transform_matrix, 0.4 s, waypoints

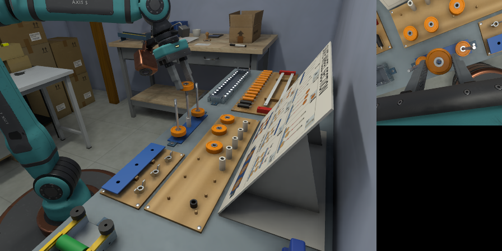R 538 216 150, 37 -7 -93, -17 -99 0, 47. Camera 869 -404 397, -41 77 -49, 90 43 -6
matrix: 0.913 -0.170 0.371 0.538 -0.156 -0.985 -0.068 0.216 0.378 0.004 -0.926 0.150; gripper: 0.047

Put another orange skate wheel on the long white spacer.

matrix: 0.912 -0.171 0.372 0.539 -0.157 -0.985 -0.069 0.216 0.378 0.004 -0.926 0.123; gripper: 0.037
